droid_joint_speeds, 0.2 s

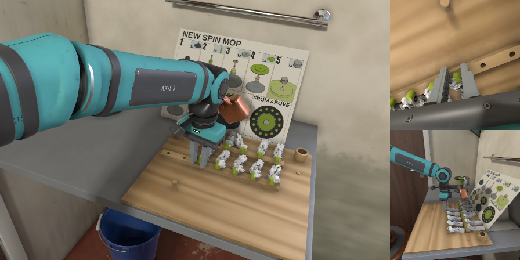R joints 17 3 107 0 70 -1, 645 -175 40, 0 0 -100, 27 96 0, 20. Camera 53 -305 545, 80 20 -56, 28 -96 7

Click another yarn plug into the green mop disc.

[0.00, 0.04, -0.05, 0.00, 0.01, 0.00, 0.81]
